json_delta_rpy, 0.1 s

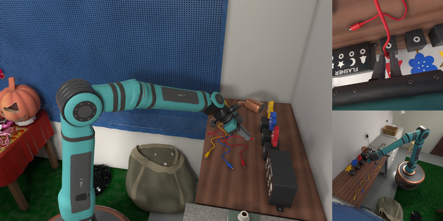R 820 100 108, 65 -32 -69, 44 90 0, 12. Base. Camera 287 -709 873, 18 81 -56, 97 -23 -3

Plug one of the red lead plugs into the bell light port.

{"arm": {"position": {"x": 4.5, "y": -2.3, "z": -7.1}, "rotation": {"roll": -0.1, "pitch": -0.5, "yaw": 0.0}, "grip": 0.00}}
